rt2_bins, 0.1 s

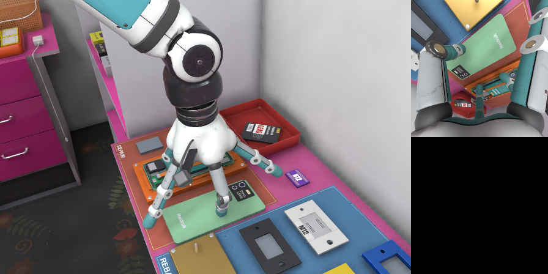R 574 36 45, 3 0 -100, -12 99 -1, 91, tips 0 -53 147, 112 -36 130, 32 44 147, -32 44 147, -113 -37 129. Base. Camera 476 -384 491, 18 76 -62, 96 -29 -7

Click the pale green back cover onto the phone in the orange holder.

0 128 125 126 128 129 128 110 128 128 128 128 128 128 128 128 128 128 128 128 128 128 128 128 128 128
